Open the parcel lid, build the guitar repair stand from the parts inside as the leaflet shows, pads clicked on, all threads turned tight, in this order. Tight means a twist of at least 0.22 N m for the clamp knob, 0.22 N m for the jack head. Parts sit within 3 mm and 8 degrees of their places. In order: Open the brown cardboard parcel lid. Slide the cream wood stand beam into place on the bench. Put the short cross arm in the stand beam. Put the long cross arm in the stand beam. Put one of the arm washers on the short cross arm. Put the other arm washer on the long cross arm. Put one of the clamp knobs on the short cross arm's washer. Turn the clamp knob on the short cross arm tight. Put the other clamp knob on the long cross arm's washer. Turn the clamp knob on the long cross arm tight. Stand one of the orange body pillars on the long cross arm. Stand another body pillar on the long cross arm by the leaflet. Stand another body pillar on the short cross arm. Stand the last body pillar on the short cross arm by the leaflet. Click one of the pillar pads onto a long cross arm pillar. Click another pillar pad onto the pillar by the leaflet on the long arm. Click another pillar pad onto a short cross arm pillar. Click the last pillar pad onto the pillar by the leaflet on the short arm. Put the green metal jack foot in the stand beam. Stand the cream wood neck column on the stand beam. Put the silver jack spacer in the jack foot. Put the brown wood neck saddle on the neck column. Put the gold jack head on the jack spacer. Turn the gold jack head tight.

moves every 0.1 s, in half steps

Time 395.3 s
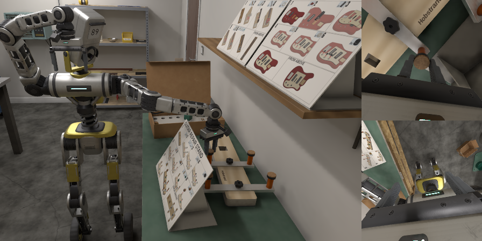C525 R387571517500600500401500487110e320536535 L542668518500600500416500445037e471603518

hold
L501500497
hold
L503502501
L502502504
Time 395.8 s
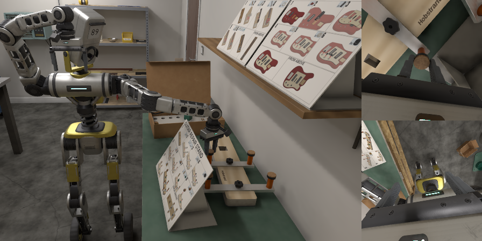C525 R387571517500600500401500487110e320536535 L542668518500600500416500445037e471603518

L501502502
L498502501
L497506499
L499510498
hold
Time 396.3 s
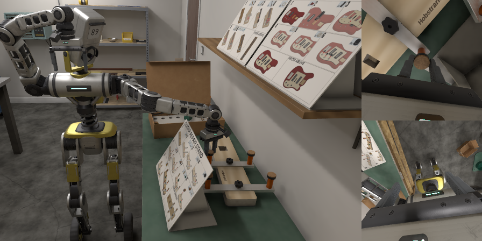C525 R387571517500600500401500487110e320536535 L542669518500600500416500445037e471604518

L500506500
hold
L500500500
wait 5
L500502500
L500506500
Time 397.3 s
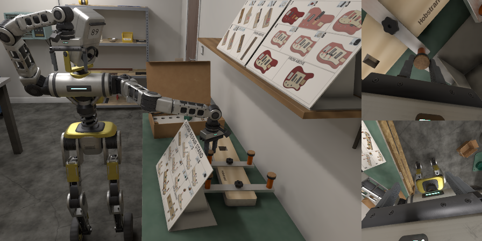C525 R387571517500600500401500487110e320536535 L542669518500600500416500445037e471604518

L500510500
L500516500
L500520500
L500524500
L500530500
